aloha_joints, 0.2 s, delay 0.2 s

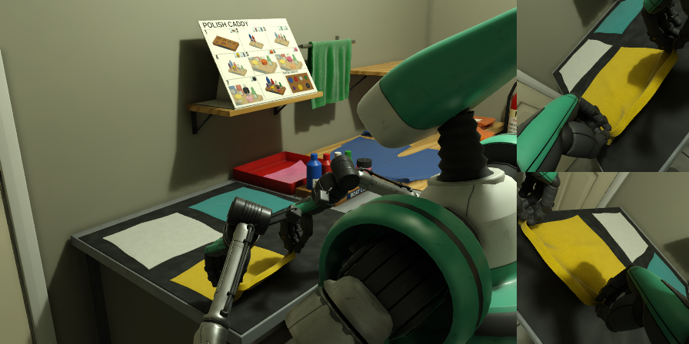R joints 53 44 -41 129 41 -89 40, 485 -103 856, 1 0 -100, 95 32 1, 0, tips 15 45 122, 20 58 126, 4 56 125, -13 52 122, -27 54 109. L joints 49 40 -37 131 37 -92 38, 480 100 856, 2 -1 -100, -95 31 -2, 0, tips 14 -48 121, 22 -57 126, 4 -54 124, -13 -51 122, -27 -53 110. Torso joints 160. Base. Camera -153 670 1365, 67 -68 -30, -72 -69 -3
[0.848, 0.694, -0.641, 2.282, 0.652, -1.613, 0.659, 0.00, 0.014, -0.048, 0.121, 0.022, -0.057, 0.126, 0.004, -0.054, 0.124, -0.013, -0.051, 0.122, -0.027, -0.053, 0.110, 0.931, 0.761, -0.717, 2.258, 0.717, -1.555, 0.692, 0.00, 0.015, 0.045, 0.122, 0.020, 0.058, 0.126, 0.004, 0.056, 0.125, -0.013, 0.052, 0.122, -0.027, 0.054, 0.109, 0.160, 0.000, 0.000, 0.000]

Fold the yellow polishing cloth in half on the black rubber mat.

[0.947, 0.639, -0.629, 2.175, 0.694, -1.639, 0.608, 0.00, 0.018, -0.066, 0.112, 0.020, -0.041, 0.119, 0.004, -0.048, 0.122, -0.013, -0.050, 0.122, -0.027, -0.052, 0.110, 1.024, 0.700, -0.704, 2.149, 0.760, -1.583, 0.636, 0.00, 0.018, 0.065, 0.112, 0.020, 0.041, 0.119, 0.004, 0.051, 0.122, -0.013, 0.052, 0.122, -0.027, 0.054, 0.109, 0.160, 0.000, 0.000, 0.000]
